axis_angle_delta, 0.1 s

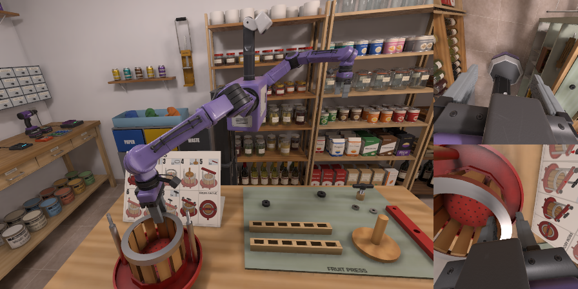R -92 -746 163, 5 8 -100, -33 94 6, 35. L 544 214 368, 0 0 -100, 22 -98 0, 94. Base. Camera 291 -1161 625, -34 85 -40, 94 34 -7

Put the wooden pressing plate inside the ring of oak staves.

right position: 2.4 0.7 2.7; rotation: -0.90 0.43 0.00 0.7
left position: 0.0 0.1 0.0
base: 0.0 0.0 0.0
